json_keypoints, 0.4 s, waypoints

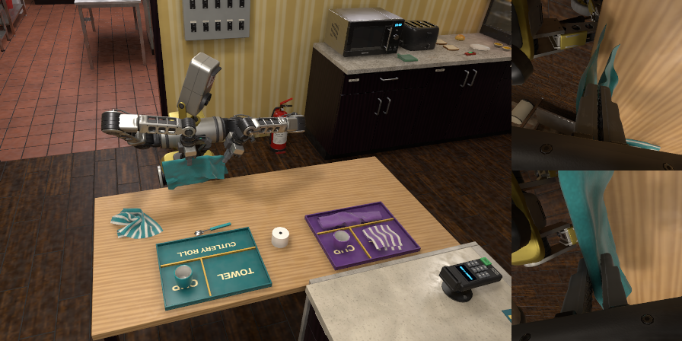R 229 -41 159, -23 0 -97, 97 0 -23, 11. L 231 122 145, -20 -42 -88, 97 0 -22, 2. Base. Camera 1707 -229 1178, -77 26 -58, 29 95 4
{"right": {"points": [256.8, -41.1, 275.4, 213.8, -41.2, 162.3, 243.9, -41.1, 155.1]}, "left": {"points": [255.0, 172.6, 251.3, 241.5, 122.1, 142.7, 220.1, 122.1, 147.6]}, "base": [0.0, 0.0, 0.000]}

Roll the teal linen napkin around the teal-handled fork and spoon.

{"right": {"points": [283.3, -42.0, 250.3, 244.6, -42.5, 135.8, 272.1, -42.2, 130.0]}, "left": {"points": [280.4, 172.9, 225.9, 271.9, 122.5, 116.7, 249.4, 122.6, 120.8]}}
